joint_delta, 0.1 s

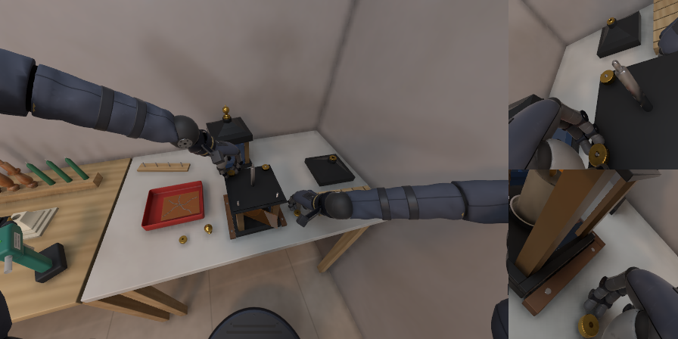R joints 89 52 -123 120 27 -42 73, 478 -163 16, 4 -1 -100, 89 46 3, 34, tips 14 22 125, 24 71 125, 6 71 125, -10 40 66, -21 39 59. L joints 130 26 -143 109 98 -17 29, 532 80 179, 0 0 -100, -71 71 0, 17, tips 15 -30 124, 23 -64 125, 6 -61 124, -10 -43 56, -22 -42 51. Torso joints 695. Base. Head 0 45. Camera 131 1 590, 71 0 -70, 0 -100 0

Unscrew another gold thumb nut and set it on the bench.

R494499501497493501504500t502501499i500501500m500499500r500500500l500500500 L510481498530285459818486t505491498i499505499m501500500r500500500l501501501 B500500500
